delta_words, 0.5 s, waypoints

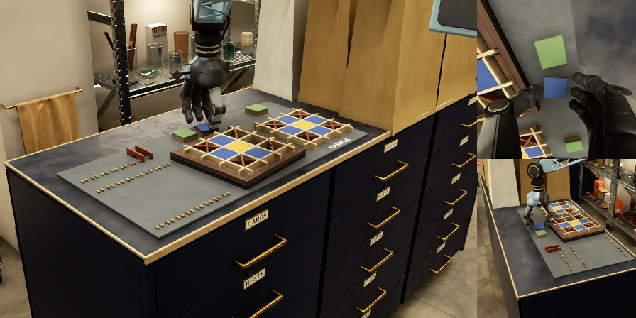R -75 524 1370, -2 100 3, -51 -3 86, 54, tips 0 -39 176, 30 38 178, 0 38 178, -30 38 178. Base. Camera 574, 1 42 91, 100 -2 0

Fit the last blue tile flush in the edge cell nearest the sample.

R right 1 down 8 near 1 close 2t500501500i500499500m500500500r500500500 B500500500
